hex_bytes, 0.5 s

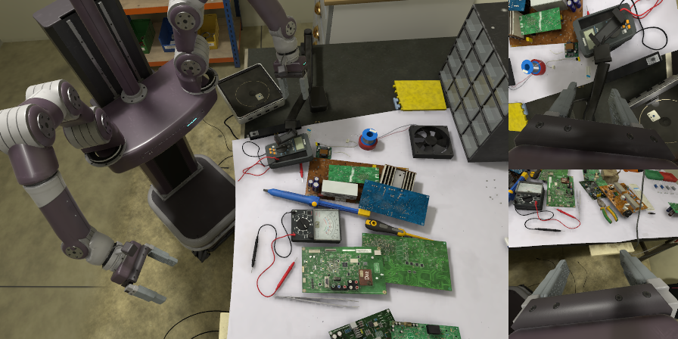R -304 865 197, 73 63 -26, -7 -30 -95, 94. L 57 868 789, 16 93 -32, -90 27 35, 60. Camera 1777, -8 86 50, 100 9 0

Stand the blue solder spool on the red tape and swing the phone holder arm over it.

8008008008008008000008058B67D47E47F08AD5C5
